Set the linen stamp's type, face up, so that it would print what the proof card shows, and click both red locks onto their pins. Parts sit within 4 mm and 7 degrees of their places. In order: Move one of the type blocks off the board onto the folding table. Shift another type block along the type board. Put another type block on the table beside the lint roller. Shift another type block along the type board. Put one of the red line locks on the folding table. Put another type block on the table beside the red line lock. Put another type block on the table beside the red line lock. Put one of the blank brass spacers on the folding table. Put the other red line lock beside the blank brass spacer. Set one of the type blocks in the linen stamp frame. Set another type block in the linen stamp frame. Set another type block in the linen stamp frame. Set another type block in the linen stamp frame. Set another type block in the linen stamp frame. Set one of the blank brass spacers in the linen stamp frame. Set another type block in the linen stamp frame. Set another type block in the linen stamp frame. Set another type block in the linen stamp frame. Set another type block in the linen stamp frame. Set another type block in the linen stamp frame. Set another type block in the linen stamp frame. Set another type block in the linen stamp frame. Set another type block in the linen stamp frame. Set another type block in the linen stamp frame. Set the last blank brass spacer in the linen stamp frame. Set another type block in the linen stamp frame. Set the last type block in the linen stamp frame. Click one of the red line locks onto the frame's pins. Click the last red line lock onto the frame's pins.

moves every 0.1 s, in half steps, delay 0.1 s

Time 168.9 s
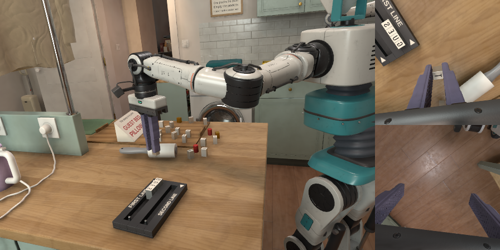C520 R676565592500600500411500455128e739487554 L466584436500600501426499568019e528530399

L491524369498466500500
L493518379498468500500
L494508393498472500500
L494510424498480500500
L496518454498488500500
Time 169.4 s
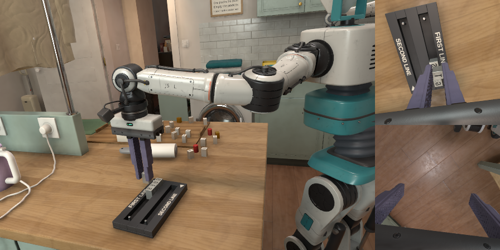C520 R676565592500600500411500455128e739487554 L464589403500600501410500543019e537531391

L500514480498494500500
L499504494
hold
hold
L500512502e502510500
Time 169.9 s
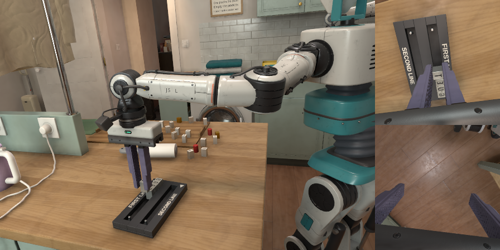C520 R676565592500600500411500455128e739487554 L464591399500600500408500539019e538531391

L502526502e502516500
L502528502
L500524502
L500522502
L501518504
